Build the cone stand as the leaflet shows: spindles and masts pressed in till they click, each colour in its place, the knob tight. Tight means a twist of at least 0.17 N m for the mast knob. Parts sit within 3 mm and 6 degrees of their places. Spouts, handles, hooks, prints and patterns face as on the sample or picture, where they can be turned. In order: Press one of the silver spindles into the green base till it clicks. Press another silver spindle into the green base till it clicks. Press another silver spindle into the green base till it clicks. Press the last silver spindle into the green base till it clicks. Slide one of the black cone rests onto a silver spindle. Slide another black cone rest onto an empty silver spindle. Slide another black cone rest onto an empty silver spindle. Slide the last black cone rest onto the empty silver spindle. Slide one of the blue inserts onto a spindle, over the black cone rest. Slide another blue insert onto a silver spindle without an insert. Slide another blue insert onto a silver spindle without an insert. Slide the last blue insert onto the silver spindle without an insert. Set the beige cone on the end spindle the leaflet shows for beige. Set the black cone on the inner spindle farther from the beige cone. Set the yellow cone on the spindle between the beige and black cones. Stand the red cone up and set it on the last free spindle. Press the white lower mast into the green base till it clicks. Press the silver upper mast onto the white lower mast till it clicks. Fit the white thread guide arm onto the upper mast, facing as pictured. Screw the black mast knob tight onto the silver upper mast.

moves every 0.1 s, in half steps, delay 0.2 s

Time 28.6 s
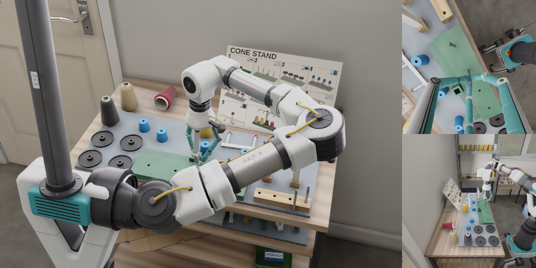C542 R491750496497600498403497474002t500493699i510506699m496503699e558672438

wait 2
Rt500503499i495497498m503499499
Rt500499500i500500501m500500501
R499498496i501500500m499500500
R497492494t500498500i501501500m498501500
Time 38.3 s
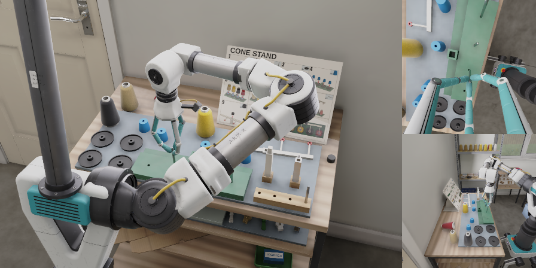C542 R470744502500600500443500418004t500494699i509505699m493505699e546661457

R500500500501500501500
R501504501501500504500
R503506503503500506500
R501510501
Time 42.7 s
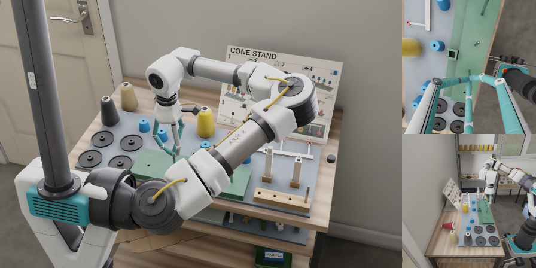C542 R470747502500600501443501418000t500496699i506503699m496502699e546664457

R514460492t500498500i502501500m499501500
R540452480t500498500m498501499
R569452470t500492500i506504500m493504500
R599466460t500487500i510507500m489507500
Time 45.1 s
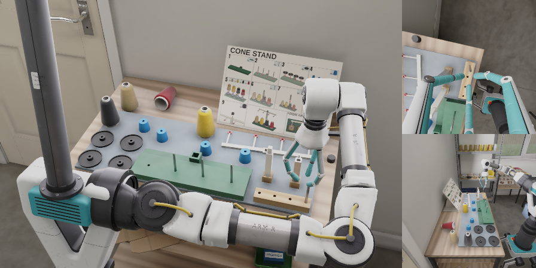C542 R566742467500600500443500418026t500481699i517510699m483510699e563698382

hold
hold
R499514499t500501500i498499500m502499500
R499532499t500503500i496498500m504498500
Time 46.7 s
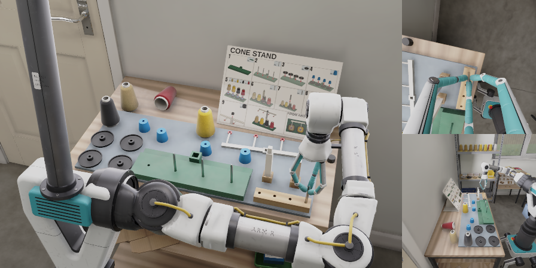C542 R567751467500600500443500418005t500490699i508505700m493504700e562700380

R496422499m506497498
R490392501t500503499m505498498
R460384511
R428392524m505497498
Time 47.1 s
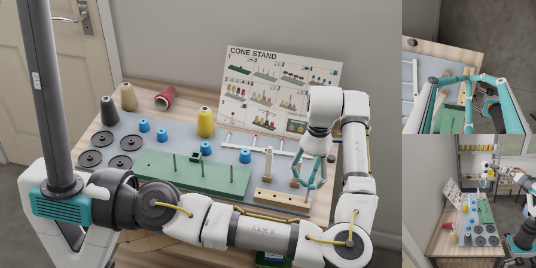C542 R567742467500600501443501418004t500490698i507504699m495503699e563698382

R392418537e513452558
R371444544e511448562
R360464547
R354478547
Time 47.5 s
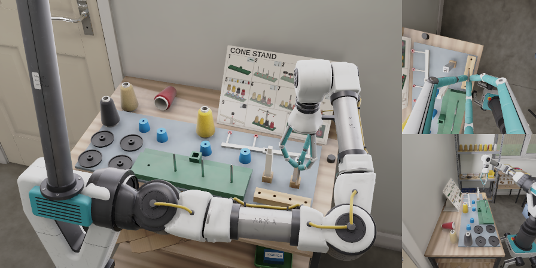C542 R553728472501600501443501418004t500489699i507504699m495503699e565691391

R353484548
R353486548
R353484548
R353484548
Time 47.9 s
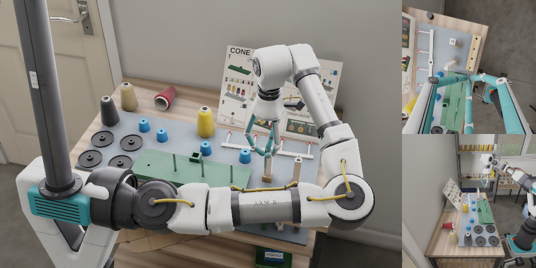C542 R531725480501600500443501418004t500489698i507504699m495503699e565683405

R353484548e473408592
R353484548e463400593
R353482548t500504499i495497498m506496498
R350482548t500505499i494496498
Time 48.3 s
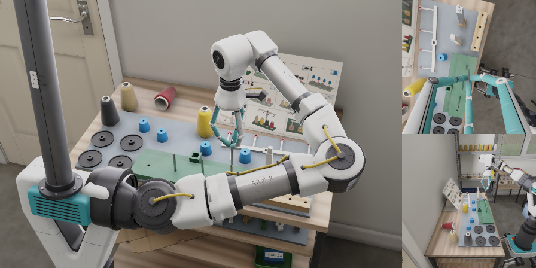C542 R508723488501600500443500418004t500489699i507504699m495503699e562671422

R351484549i493496497m507495497
R354486549e432438613
R354484549t500505498
R353484548
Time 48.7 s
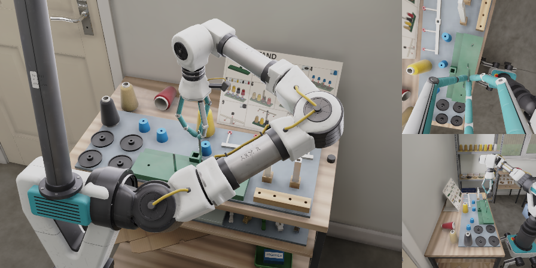C542 R484720496501600500443500418003t500490699i507504699m495502699e552658441

R353490548
R357504547
R374538541e419488592
R400572532e433510581
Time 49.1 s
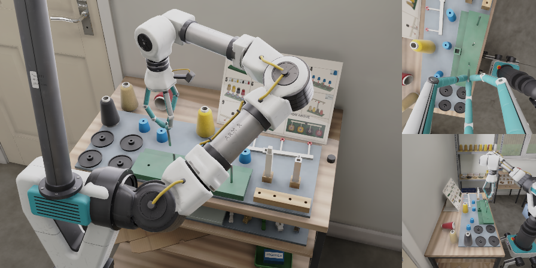C542 R461719504501600500443500418003t500490699i507504699m495502699e537649460

R436604518e462530561
R469618508e489544542
R489606500
R497582497
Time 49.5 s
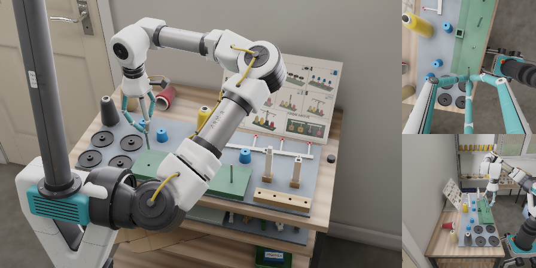C542 R448733508501600499443500418003t500490699i507504699m495502699e528652471

R497548497
hold
hold
hold
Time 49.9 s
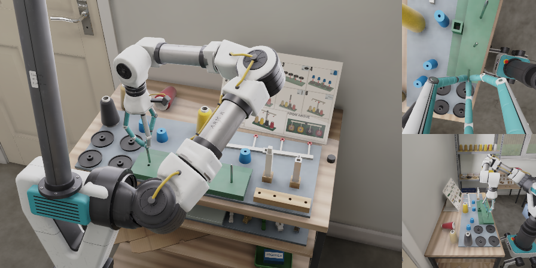C542 R448744508500600500443500418003t500490699i507504699m495502699e528656474

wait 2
R496502499501500501500
R494504497501500504500
R494508497i494495498m508496497
R497510497
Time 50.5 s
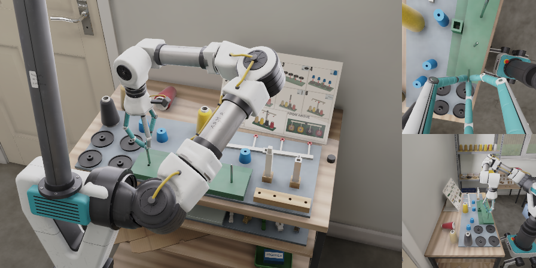C542 R448744508500600500443500418003t500490699i507504699m495502699e529657474

R497512497
R499512499
R499512499
R499516499
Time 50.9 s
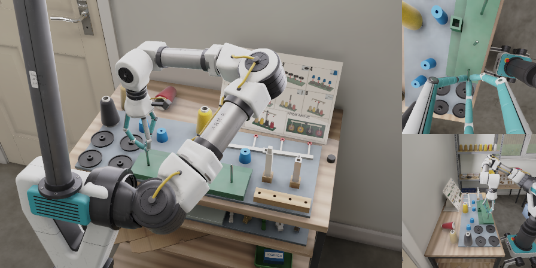C542 R448746508498600501443499418003t500490698i508503699m495503699e529658474

R499498499i492496497m506496497
hold
hold
hold
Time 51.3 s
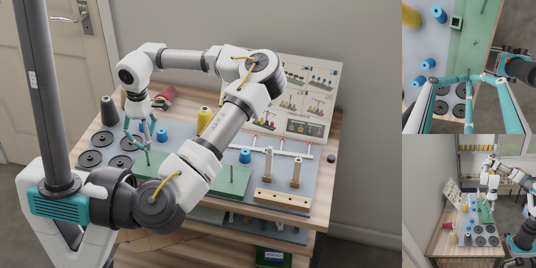C542 R448746508498600501443500418003t500490698i508503699m495503699e530658474

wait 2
R497498500t500504499i494497498m505496498
R499494499t500505499i493496498m506495498
Rt500504499i494497498m505496498
R499494496
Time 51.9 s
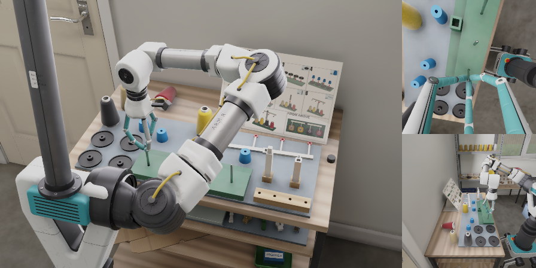C542 R448746508498600501443499418004t500490698i508504699m495503699e530658474

hold
R499498496
R497500497
R497504497
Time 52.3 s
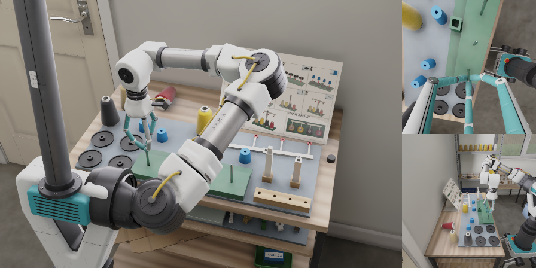C542 R448746508498600501443499418004t500490699i508504699m495502699e530658473

R497508497
R497510500
R496512501
R496512504
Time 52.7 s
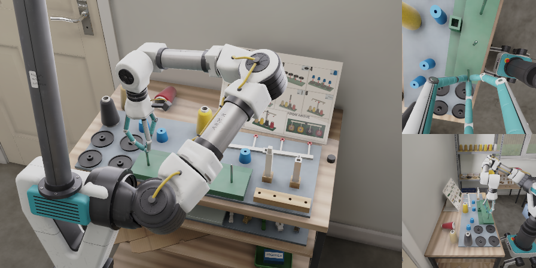C542 R448747508498600501443499418004t500490699i508504699m495502699e530658474

hold
hold
Rt500506498i493496497m507496497
hold
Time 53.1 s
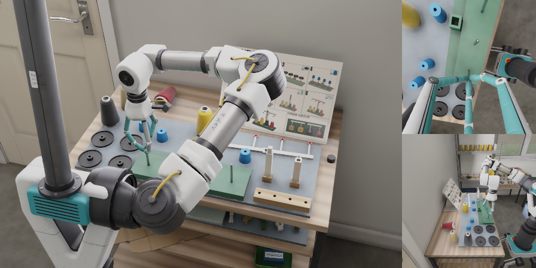C542 R448748508498600501443499418003t500490699i508504699m495502699e529659475

hold
R497502497t500503500i496498499m503498499
Rt500499500i500500501m500499500
R497500497t500499500i501500500m499500500
R499492499t500498500i501501500m498501500
R500472500500500497500t500498500i502501500m498501500
R501454501t500498500i502501500m498501500
R500456500499500496500t500499500
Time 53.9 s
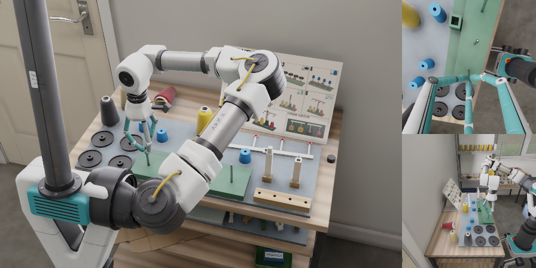C542 R448748508498600500443499418007t500488699i509505699m493503699e529659474

Rt500501500i502501500m498501500
Rt500501500m496503500
Ri501501500
Rt500499501
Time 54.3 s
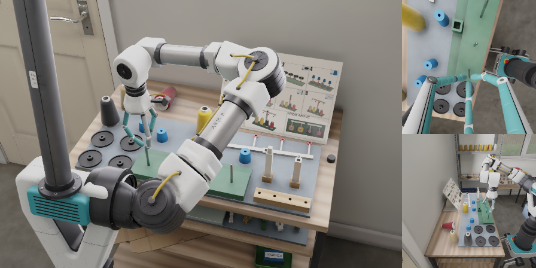C542 R448742508500600500443500418011t500487699i511506699m491504699e529656474

Ri500501500
Rt500504500i495498500m504498500
R499500499t500505500
R499502499t500505500m504498500
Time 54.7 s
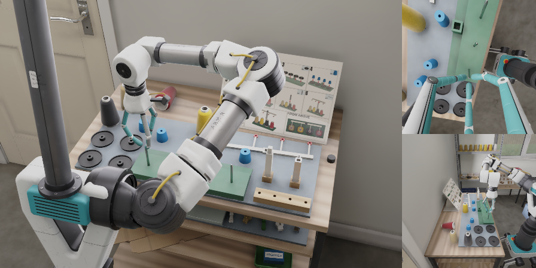C542 R448742508500600500443500418013t500487700i511506700m489506699e529656474

R499504499t500505500i496497500m504498500
R499508499t500505500i496497500m504498500
R499514499t500505500i496497500m504498500
R499520499t500501500i499499500m501499500
